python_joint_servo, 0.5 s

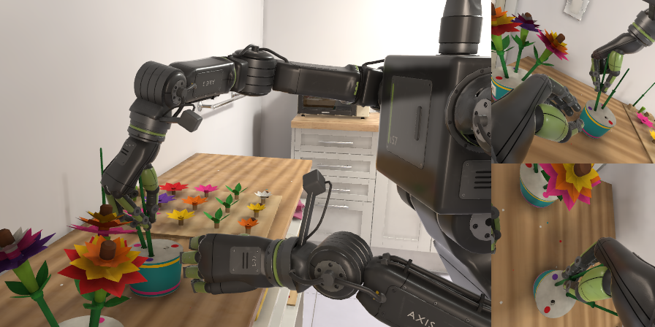R joints 97 0 -97 61 -94 75 -155, 552 52 148, -22 -30 -93, 78 52 -35, 0, tips 14 38 125, 25 51 126, 6 52 124, -10 42 60, -21 40 54. L joints -4 44 -11 127 44 -29 68, 448 142 130, 30 -87 -40, -95 -25 -16, 11, tips 15 -34 124, 21 -60 125, 4 -60 125, -12 -60 122, -28 -62 109. Torso joints 465. Base. Camera 442 786 419, -7 -97 -23, -100 7 1
right.servo_j([1.693, 0.004, -1.697, 1.061, -1.634, 1.309, -2.707])
right.gripper.move(0.000)
right.move_thumb(0.014, 0.038, 0.125)
right.move_index(0.025, 0.051, 0.126)
right.move_middle(0.006, 0.052, 0.124)
right.move_ring(-0.010, 0.042, 0.060)
right.move_little(-0.021, 0.040, 0.054)
left.servo_j([-0.067, 0.770, -0.200, 2.224, 0.760, -0.498, 1.186])
left.gripper.move(0.011)
left.move_thumb(0.015, -0.034, 0.124)
left.move_index(0.021, -0.060, 0.125)
left.move_middle(0.004, -0.060, 0.125)
left.move_ring(-0.012, -0.060, 0.122)
left.move_little(-0.028, -0.062, 0.109)
torso.move(0.465)
base.move(0.000, 0.000, 0.000)

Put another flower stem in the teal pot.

right.servo_j([1.666, 0.028, -1.716, 1.095, -1.656, 1.278, -2.689])
right.move_thumb(0.018, 0.047, 0.122)
right.move_index(0.024, 0.049, 0.125)
right.move_ring(-0.010, 0.042, 0.059)
left.move_index(0.021, -0.059, 0.126)
